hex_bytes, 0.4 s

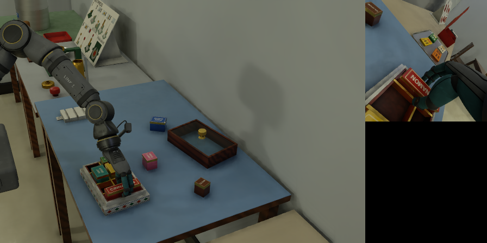R -140 719 874, 0 100 -1, 52 0 -86, 37, tips 13 14 105, 20 64 105, 5 64 106. Base. Camera 771, 2 50 87, 100 -3 0

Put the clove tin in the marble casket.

7FE8006368008008008AF800800800800800800800800800800800800
